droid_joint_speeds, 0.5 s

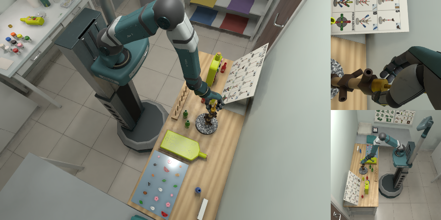R joints -5 48 119 -30 -44, 584 31 254, 26 -40 -88, 78 62 -5, 30, tips 15 24 125, 21 69 125, 4 69 125. Torso joints 858. Base. Camera 550 -421 1163, -21 35 -91, 91 41 -6

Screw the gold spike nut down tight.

[0.00, 0.00, 0.00, 0.00, 0.00, 0.77, 0.000, -0.005, -0.002, 0.000, 0.001, 0.000, 0.000, -0.006, 0.000, 0.000, 0.000, 0.000, 0.000]
